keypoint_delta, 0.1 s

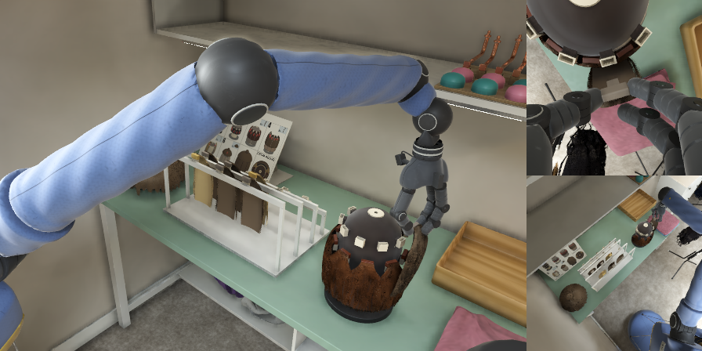R 383 537 788, 9 100 -3, 93 -7 37, 19, tips 0 -23 176, 15 23 178, -15 15 176. Base. Camera 850, 2 47 88, 100 -5 0

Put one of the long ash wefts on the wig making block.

R495503507513499506486501495t500505498i500490497m500500500 B500500500
